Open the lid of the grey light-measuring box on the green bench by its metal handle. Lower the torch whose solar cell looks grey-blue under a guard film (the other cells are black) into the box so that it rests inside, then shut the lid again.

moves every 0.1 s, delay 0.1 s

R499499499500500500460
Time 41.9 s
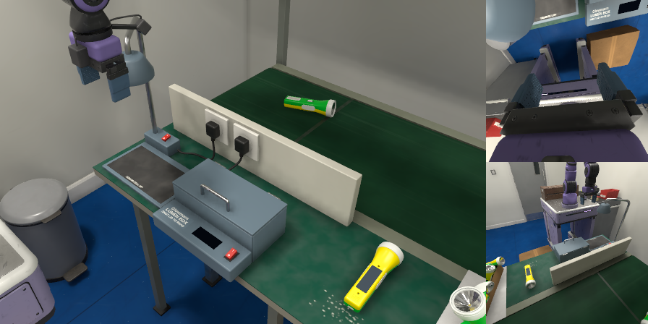C539 R431608439499600499575500434094e380479395

R503502498500503500460
R509508496500509500460
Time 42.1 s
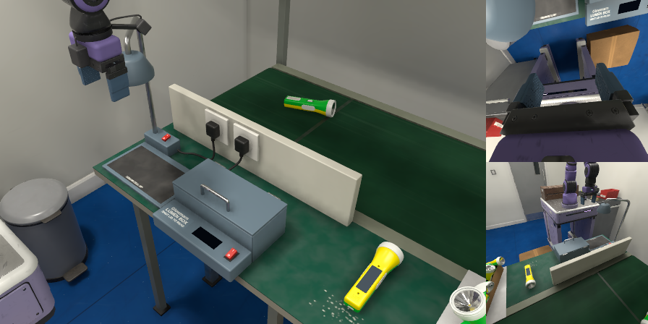C539 R431608439499600499575500433078e380479395

R515514494500515500465
R520519492500520500500
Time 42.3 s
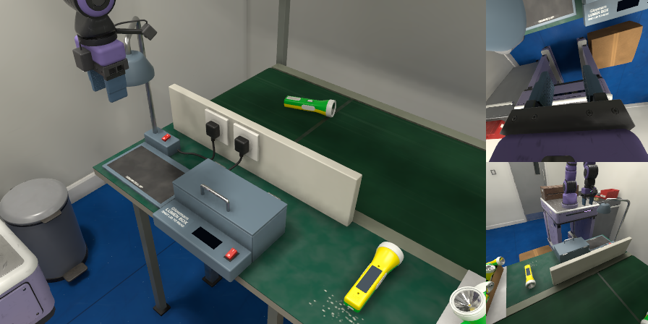C539 R434611438499600499569500427039e382480396

R524522490500523500500
R525524490500525499500
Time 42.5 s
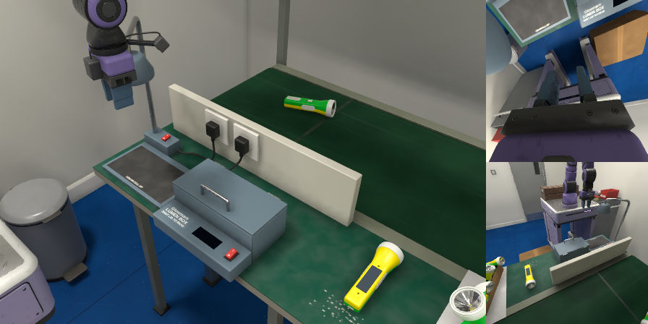C539 R439615436499600499556500417032e387482399

R527524489500526499500
R527524490501525500500
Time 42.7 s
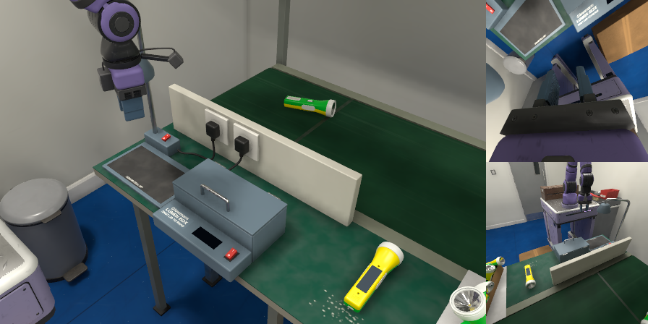C539 R445621434499600499539499408032e393484403

R527524489501525500500
R527524489500526499500
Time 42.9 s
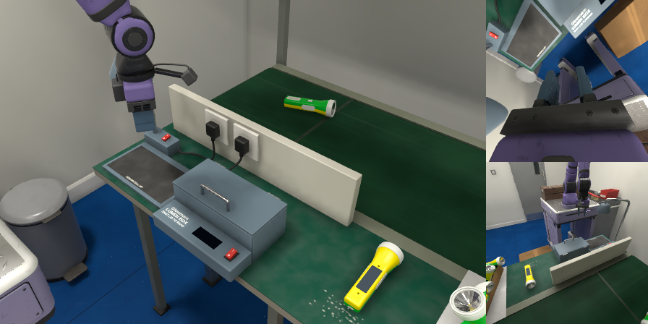C539 R451626432499600500521500402032e399488407

R527524490500526499500
R528523490500526499500
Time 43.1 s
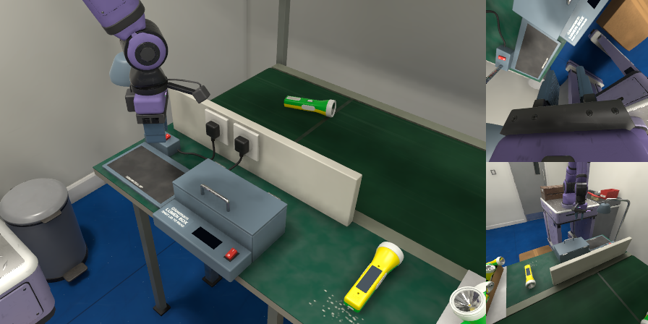C539 R457632430499600500501500400032e405492410

R528523489500526500500
R528523489500525500500
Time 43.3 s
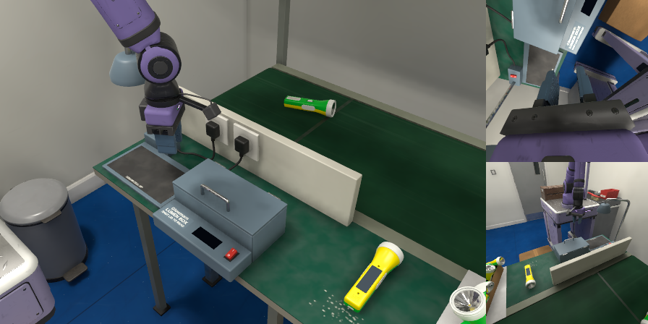C539 R463637428500600500482500402032e411496413

R528522489500525499500
R528521489500525499500
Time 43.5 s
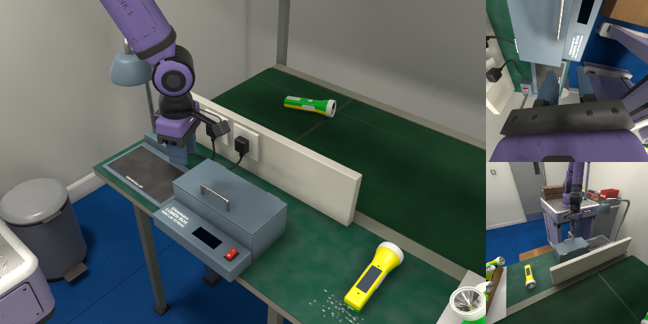C539 R470642426499600500463500407032e417501416

R525519490500522500500
R522516491500518500500
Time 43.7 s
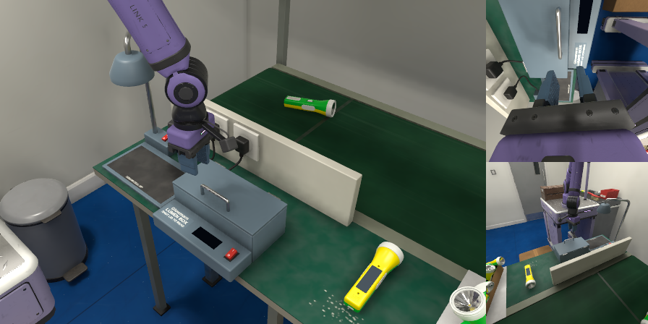C539 R476647424499600500447499415032e423506418

R517512494500512499500
R513509495
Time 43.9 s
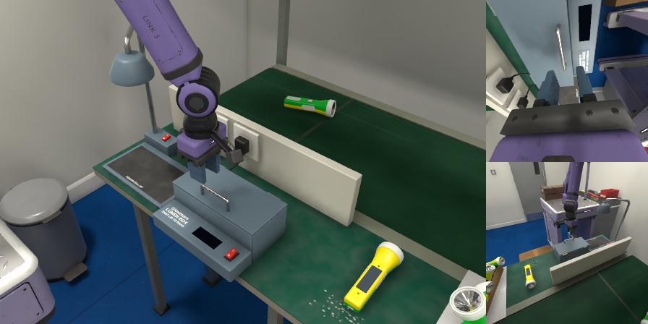C539 R481650422499600500437499422032e427510419

R508505496
R503501498501500500500
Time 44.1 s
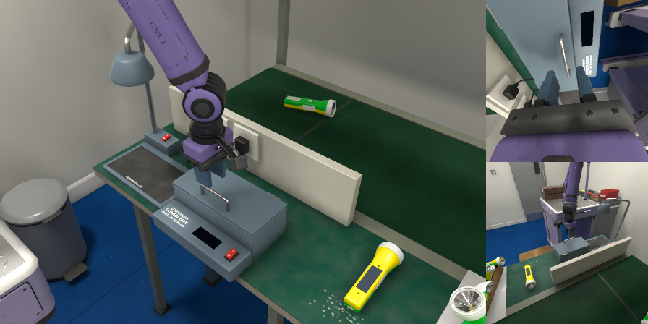C539 R483652421500600500435500424032e429512420

hold
hold
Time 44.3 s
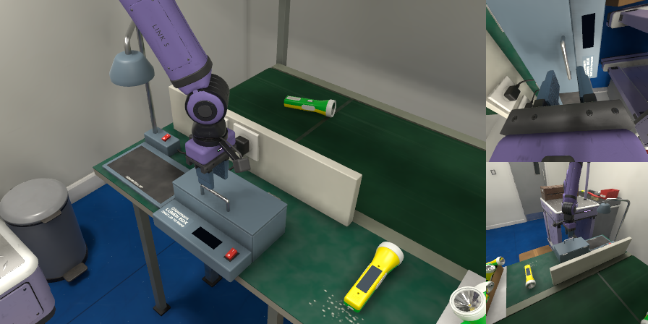C539 R484653421500600500435500424032e431513419

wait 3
R498498500
hold
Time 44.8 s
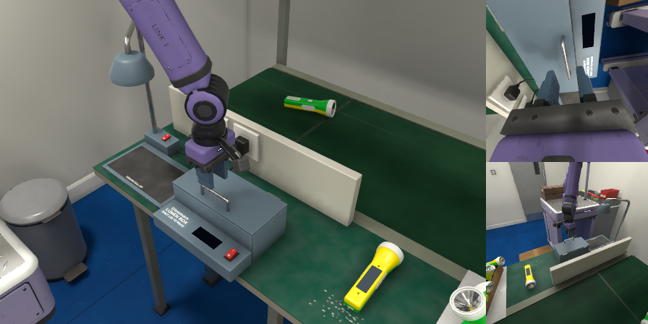C539 R484653421500600500435500424032e431513419

hold
R499500499
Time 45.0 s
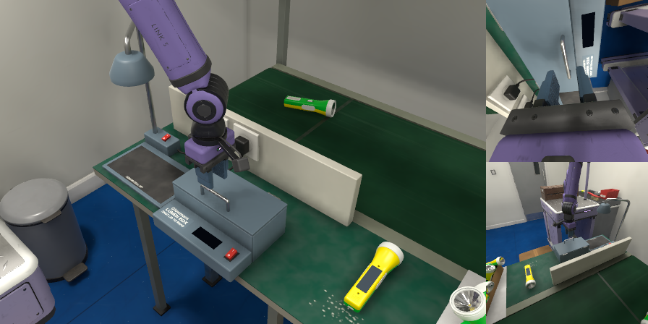C539 R484652421500600500435500424032e430513419

R498509500
R497520501
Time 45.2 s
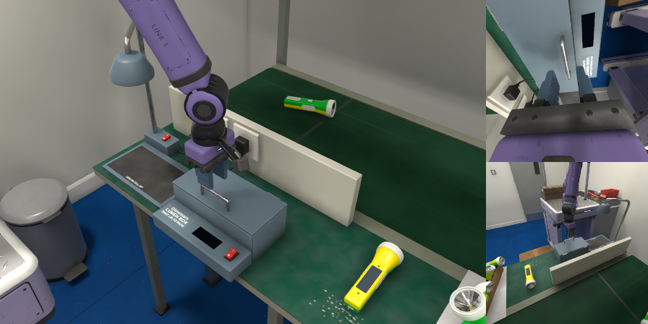C539 R484653421500600500435500424032e430513419

R497524501500501500500
R498521500
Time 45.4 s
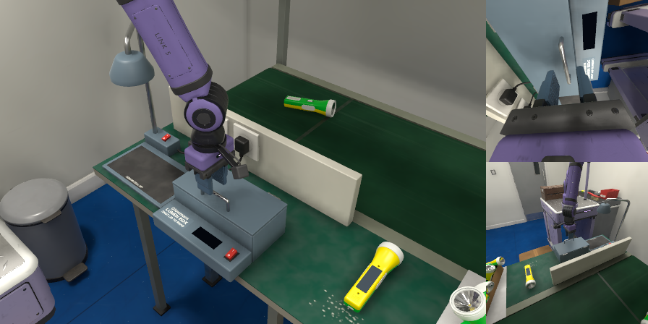C539 R483658421500600500435500424032e433515419

R498515501
R499509500
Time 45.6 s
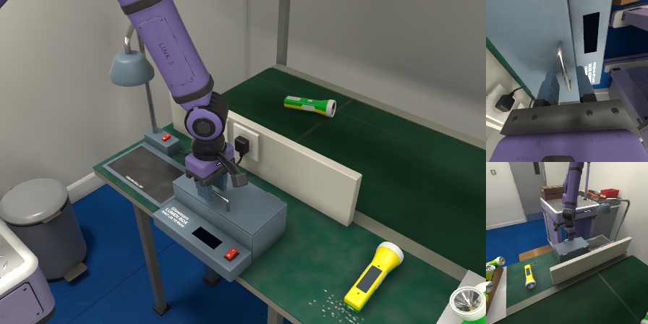C539 R483663421499600500434500425032e436519420

R499503500
R499500499
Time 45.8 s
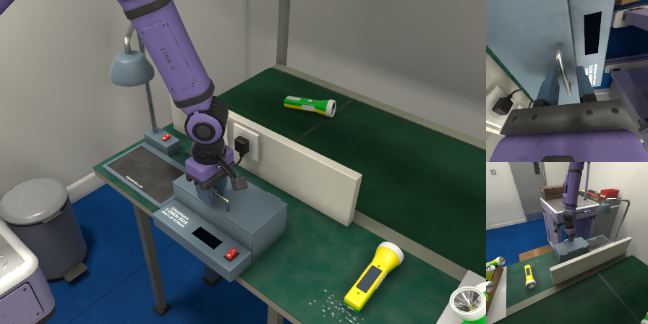C539 R483664421499600500434500424032e437520420

hold
hold
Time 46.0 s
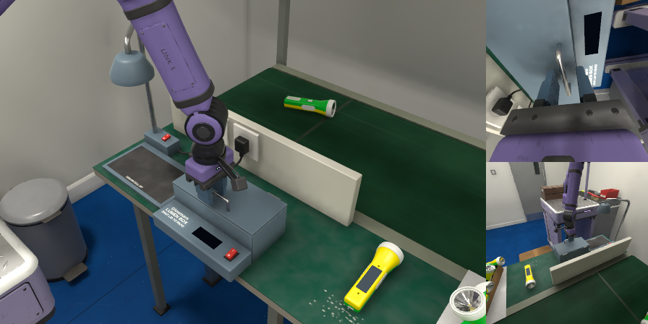C539 R483665421500600500434500424032e437521420

R499499500500500500475
hold
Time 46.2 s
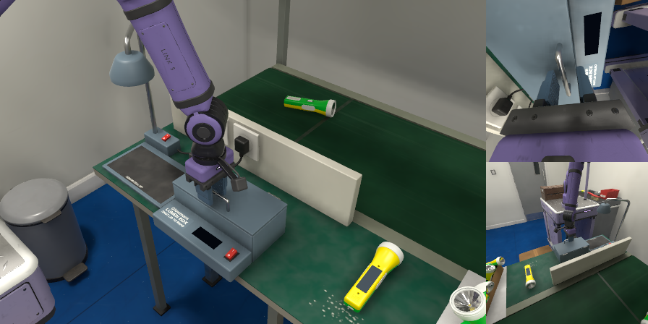C539 R483665421500600500434500424030e438521420

hold
hold
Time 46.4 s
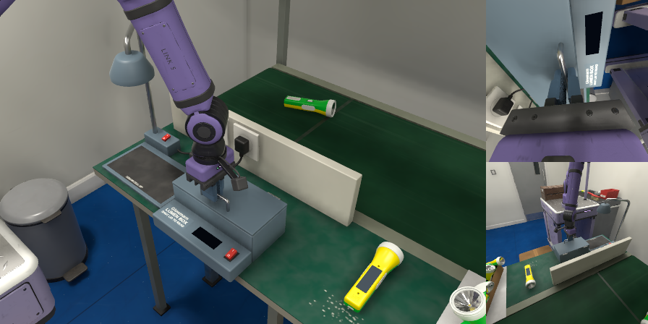C539 R483665422500600500434500425008e437521420

R498498499
R499494500499500500497
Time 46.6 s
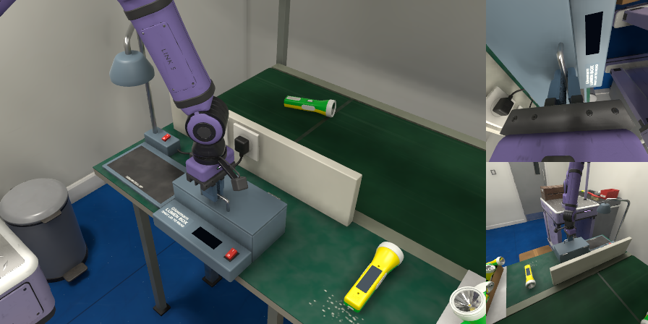C539 R483665422500600500434500425008e438521420

R500487502498500501505
R503479505496500503500
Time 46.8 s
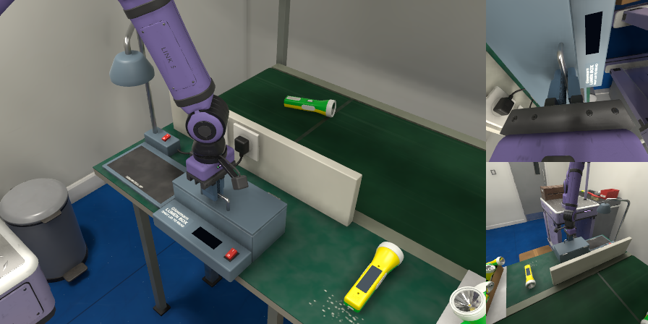C539 R483664422499600500434499425008e437520421

R507473510495500504500
R512469516494499505500
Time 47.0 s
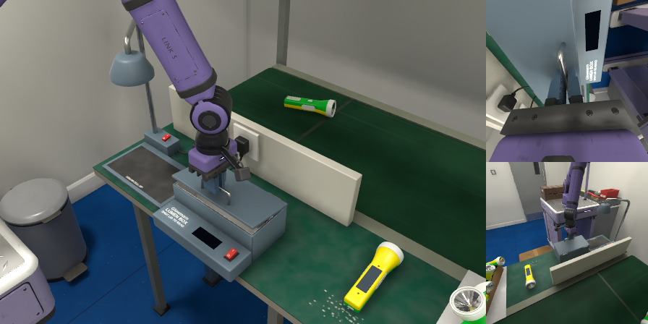C539 R484659423497600496434495425008e434519424

R518468522494499506500
R523473529493499507500
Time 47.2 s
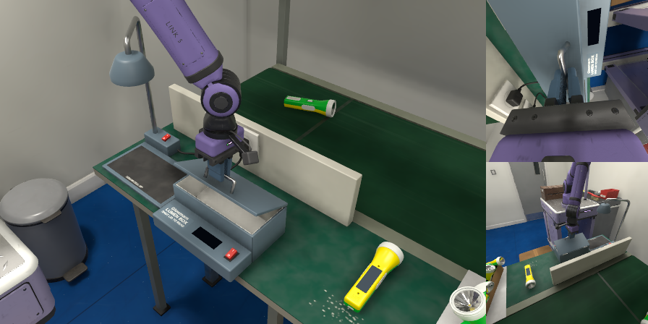C539 R488652427493599492434489426008e430519429

R527479533493499507500
R528488534493499506500
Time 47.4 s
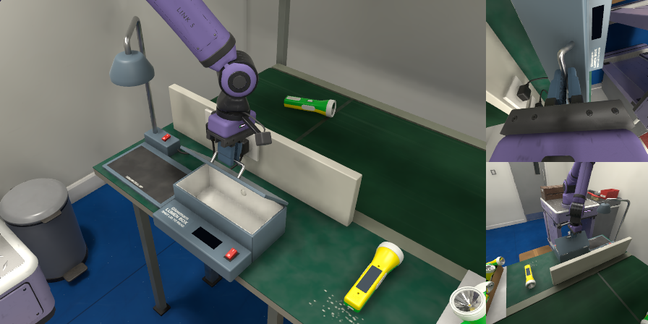C539 R493647433487598486435481427008e428521434

R526497532494499506500
R521503526495499505500
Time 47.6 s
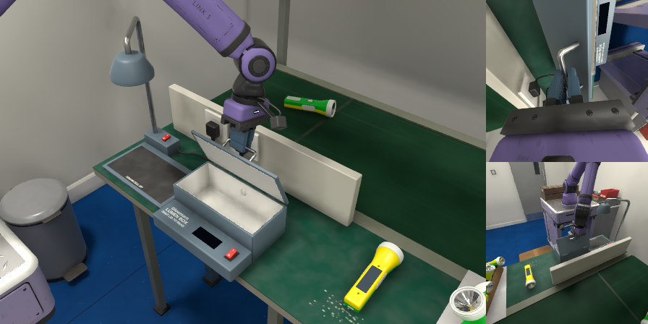C539 R500645441483597480436474428008e429526438

R516507521497499504500
R511507515498499503500
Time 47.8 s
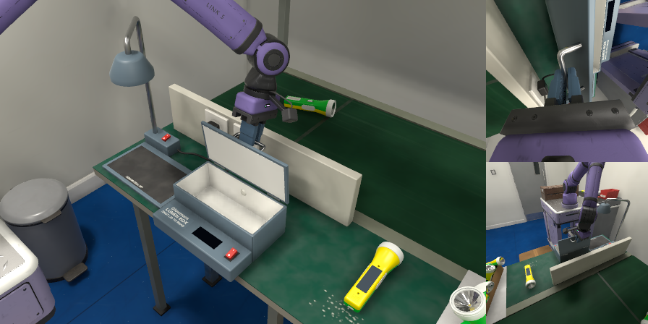C539 R504645446480595477437469429008e432533442

R506506509499499502500
R501504504
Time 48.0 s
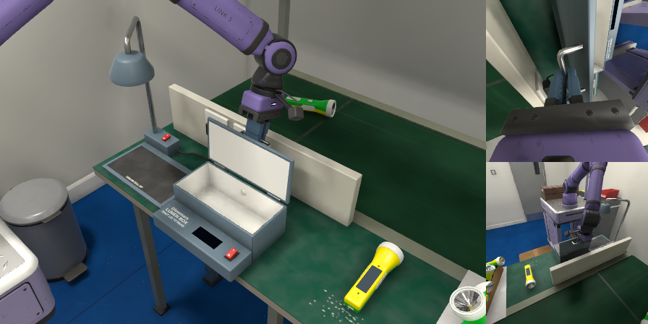C539 R507647449478594475437466430008e434538444

R499502502
hold
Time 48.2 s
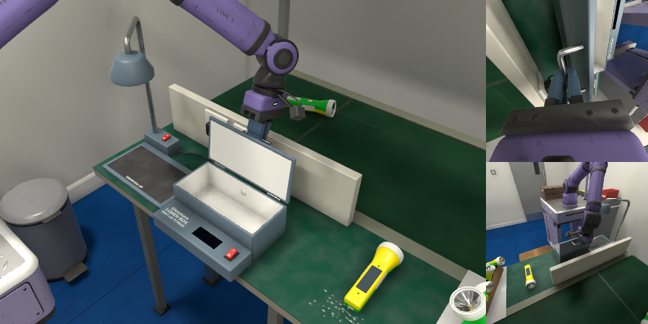C539 R507647449478594474437466430008e435539444

hold
R499499500500500500500
hold
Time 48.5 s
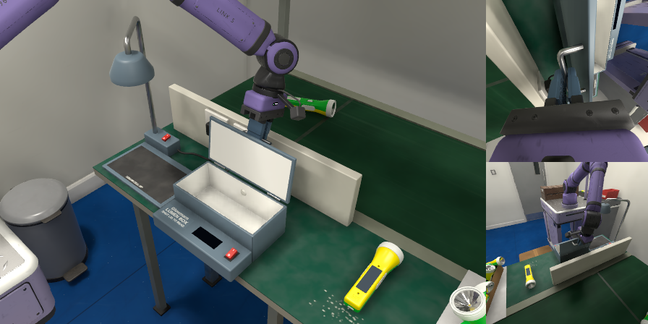C539 R507647449478594474437466430008e435540444

hold
hold
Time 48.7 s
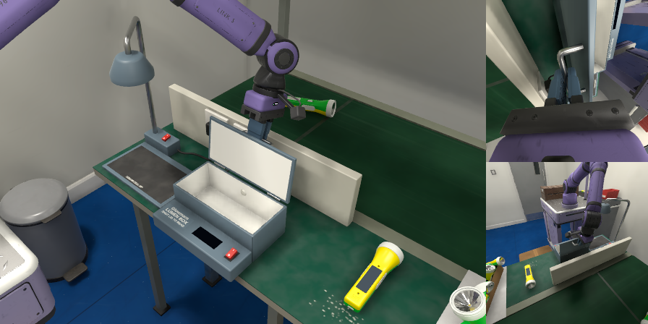C539 R507647449478594474437466430008e435540444

R499499499500500500516
hold
hold
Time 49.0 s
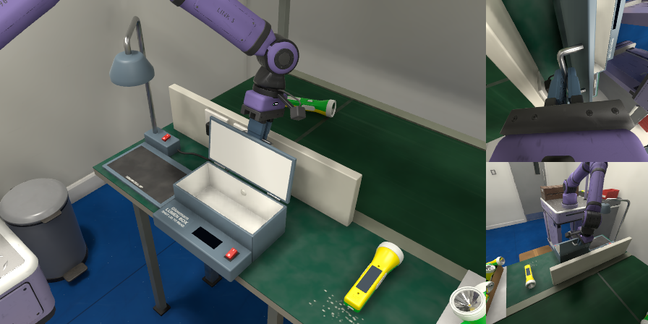C539 R507647449478594474437466430013e435540444

R499498500
hold
